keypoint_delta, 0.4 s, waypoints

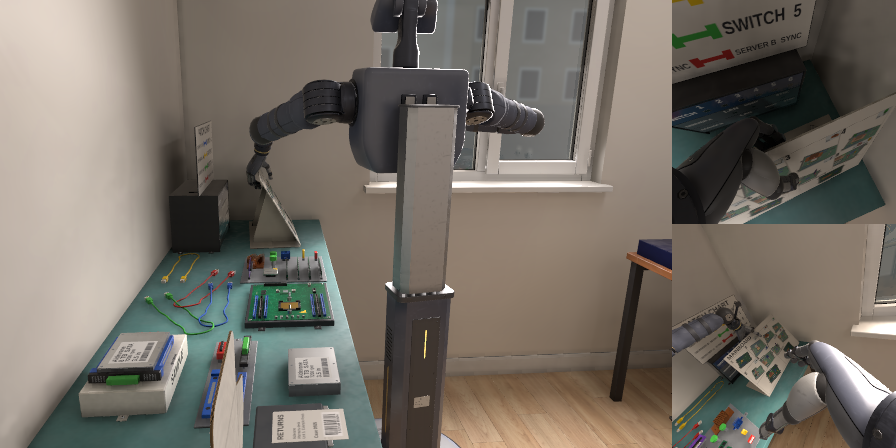R 154 186 1871, -77 57 -28, -35 0 94, 96, tips 15 -12 123, 21 106 124, 4 106 125, -13 107 122, -28 104 102. L -288 351 2077, 39 79 47, 87 -48 10, 38, tips 15 -20 124, 21 -73 125, 4 -73 125, -12 -74 122, -27 -76 109. Base. Camera 577, 0 25 97, 100 -1 0

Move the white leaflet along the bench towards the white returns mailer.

Rt500500500 L500500500487508498512493501t500492500i500507500m500509500r500509500l500509500 B500500500
